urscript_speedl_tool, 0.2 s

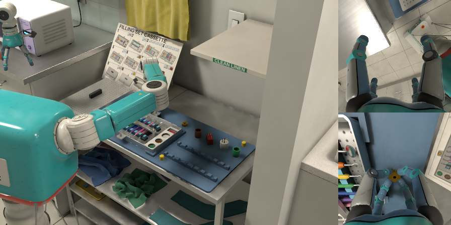R -84 1014 1602, 0 100 0, 99 0 10, 20, tips 0 -17 123, 17 0 123, 0 16 124, -16 0 123. L -650 779 1601, 0 100 0, 94 0 -35, 126, tips 0 73 123, 73 0 123, 0 -73 123, -73 0 123. Base. Camera 1789, 0 55 84, 100 0 0

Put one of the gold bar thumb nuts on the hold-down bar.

speedl(in_tool([-0.001, 0.002, -0.007, 0.00, 0.00, 0.00]), a=5) # right
rq_move(247) # right
set_thumb([0.000, 0.020, -0.008]) # right
set_index([-0.026, 0.000, -0.016]) # right
set_middle([0.000, -0.022, -0.012]) # right
set_ring([0.022, 0.000, -0.016]) # right
speedl(in_tool([0.000, 0.000, 0.000, 0.00, 0.00, 0.00]), a=5) # left
rq_move(0) # left
set_thumb([0.000, 0.000, 0.000]) # left
set_index([0.000, 0.000, 0.000]) # left
set_middle([0.000, 0.000, 0.000]) # left
set_ring([0.000, 0.000, 0.000]) # left
set_base([0.000, 0.000, 0.00])
